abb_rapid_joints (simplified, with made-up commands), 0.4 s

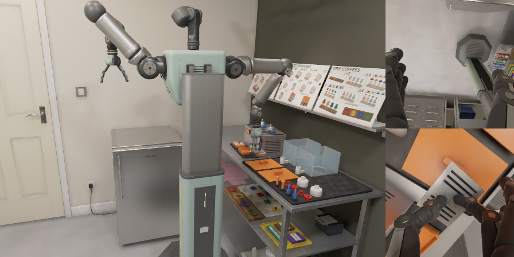R joints 13 94 -74 118 -42 -24 -20, 150 -500 112, -16 -11 -98, -60 80 1, 9, tips 0 -14 144, 23 78 145, 0 13 146, -23 86 142. L joints 0 137 9 121 -69 43 -137, 392 399 564, 0 0 -100, 0 -100 0, 126, tips 0 76 145, 23 -74 147, 0 -74 147, -23 -74 147. Torso joints 936. Base. Camera -1344 436 728, 92 -29 -27, -30 -95 1
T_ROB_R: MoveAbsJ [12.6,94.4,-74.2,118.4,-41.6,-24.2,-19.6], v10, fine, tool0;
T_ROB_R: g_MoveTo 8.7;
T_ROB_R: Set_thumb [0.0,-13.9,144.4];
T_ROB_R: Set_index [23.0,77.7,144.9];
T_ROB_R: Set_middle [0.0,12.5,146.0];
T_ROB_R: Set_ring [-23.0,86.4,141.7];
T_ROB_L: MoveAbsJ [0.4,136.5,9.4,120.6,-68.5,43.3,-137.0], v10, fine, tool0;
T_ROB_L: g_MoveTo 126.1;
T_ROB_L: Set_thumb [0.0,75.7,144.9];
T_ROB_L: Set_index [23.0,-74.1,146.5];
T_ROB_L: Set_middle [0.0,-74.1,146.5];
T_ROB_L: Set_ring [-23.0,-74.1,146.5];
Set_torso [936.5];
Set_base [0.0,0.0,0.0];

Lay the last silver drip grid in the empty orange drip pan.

T_ROB_R: MoveAbsJ [21.5,82.2,-64.2,107.7,-61.9,-21.9,-16.4], v300, fine, tool0;
T_ROB_R: g_MoveTo 0.0;
T_ROB_R: Set_thumb [0.0,-5.9,141.3];
T_ROB_R: Set_index [23.0,78.3,145.1];
T_ROB_R: Set_middle [0.0,1.5,141.1];
T_ROB_R: Set_ring [-23.0,88.9,140.0];
T_ROB_L: MoveAbsJ [0.5,136.5,9.3,120.6,-68.6,43.3,-137.0], v10, fine, tool0;
Set_base [-0.2,-0.1,0.0];
